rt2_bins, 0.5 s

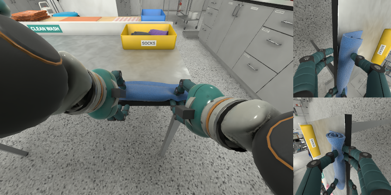R 374 -86 821, 77 9 -63, -63 0 -77, 6, tips 0 -17 147, 12 6 147, -12 6 148. L 386 70 818, 63 -10 -77, 77 1 64, 42, tips 0 30 145, 12 -29 146, -12 -29 147. Base. Head 0 48. Camera 187 0 1036, 67 0 -74, 0 -100 0

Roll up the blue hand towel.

0 128 128 128 128 128 128 255 128 128 128 128 128 128 128 128 128 118 128 123 128 107 128 169 128 128 128 128 128 128 128 128 128 128 128 128 128 128
